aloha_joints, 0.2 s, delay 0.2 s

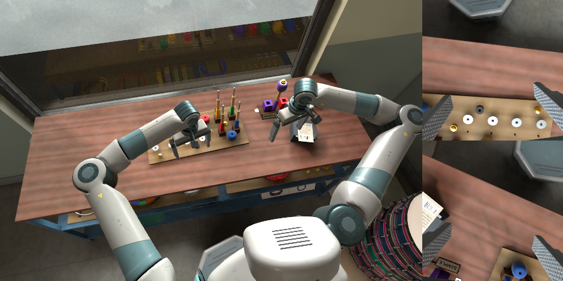R joints 100 72 -89 124 -81 97 -127, 461 -390 280, 0 0 -100, 0 100 0, 128. L joints 93 16 -87 98 -86 94 -98, 571 -5 252, 0 0 -100, 0 100 0, 128. Torso joints 726. Base. Camera 104 123 1176, 45 -21 -87, -44 -90 -1
[1.629, 0.278, -1.512, 1.711, -1.506, 1.637, -1.705, 1.00, 1.752, 1.252, -1.545, 2.173, -1.412, 1.700, -2.209, 1.00, 0.726, 0.000, 0.000, 0.000]

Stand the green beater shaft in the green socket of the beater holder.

[1.629, 0.281, -1.512, 1.714, -1.506, 1.637, -1.705, 1.00, 1.754, 1.249, -1.545, 2.175, -1.411, 1.701, -2.204, 1.00, 0.726, 0.012, -0.105, 0.132]
